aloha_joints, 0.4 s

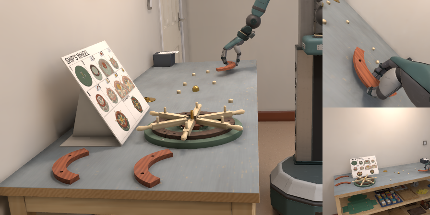R joints 88 23 131 -12 0, 94 -468 44, 0 0 -100, 4 -100 0, 29, tips 15 22 124, 24 66 126, 6 66 125. Torso joints 597. Base. Camera 2348 -342 417, -94 -22 -25, -20 98 -7
[1.530, 0.409, 2.294, -0.210, 0.006, 0.30, 0.015, 0.022, 0.124, 0.024, 0.066, 0.126, 0.006, 0.066, 0.125, 0.597, 0.000, 0.000, 0.000]

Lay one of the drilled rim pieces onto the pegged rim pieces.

[1.477, 0.214, 2.198, 0.079, 0.022, 0.15, 0.017, 0.046, 0.118, 0.022, 0.054, 0.122, 0.006, 0.055, 0.121, 0.597, 0.000, 0.000, 0.000]
